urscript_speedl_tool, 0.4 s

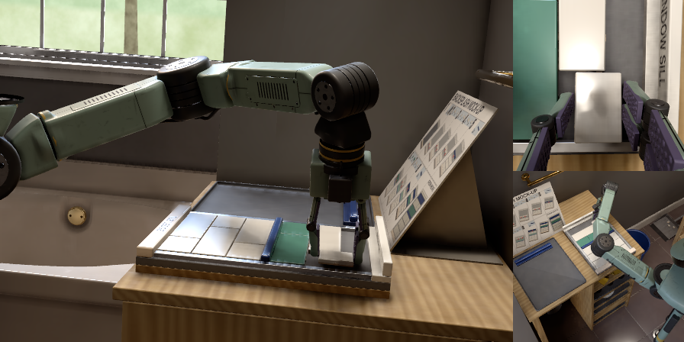R 141 303 1023, 7 96 28, 99 -4 -12, 51. Base. Camera 360, 1 19 98, 100 -7 0

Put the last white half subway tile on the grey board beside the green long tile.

speedl(in_tool([-0.009, 0.000, 0.013, 0.00, 0.25, 0.01]), a=5)
rq_move(168)
set_base([0.000, 0.000, 0.000])
